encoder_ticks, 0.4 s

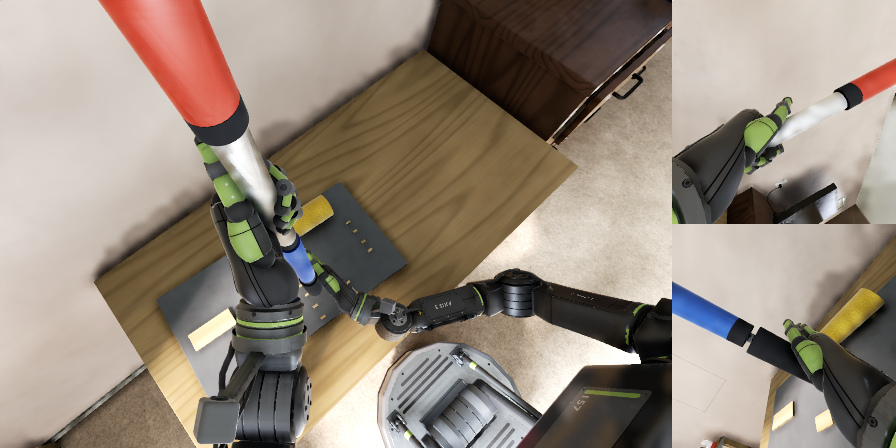R joints 39 -2 -63 82 -48 -40 170, 566 188 944, 47 88 7, 88 -47 -1, 29, tips 56 104 74, 27 143 97, 4 153 102, -17 145 98, -40 122 87. L joints 141 51 -121 101 125 16 94, 537 120 1410, 14 -92 37, -98 -19 -10, 0, tips 64 -96 79, 21 -32 69, 5 -31 58, -11 -29 51, -28 -39 66. Torso joints 362. Base. Camera 387 213 1668, 29 -25 -92, -66 -76 0
2490,2030,1330,2979,1507,1593,3979,29,56,104,74,27,143,97,4,153,102,-17,145,98,-40,122,87,3652,2631,668,3199,3472,2227,3117,0,64,-96,79,21,-32,69,5,-31,58,-11,-29,51,-28,-39,66,362,0,0,2048

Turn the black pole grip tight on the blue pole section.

2538,1950,1488,2757,1449,1788,3989,29,57,104,75,27,143,98,4,153,102,-18,145,98,-40,122,86,3659,2622,653,3212,3525,2270,3111,0,65,-95,80,22,-33,63,5,-35,56,-11,-31,49,-29,-41,62,363,0,0,2048
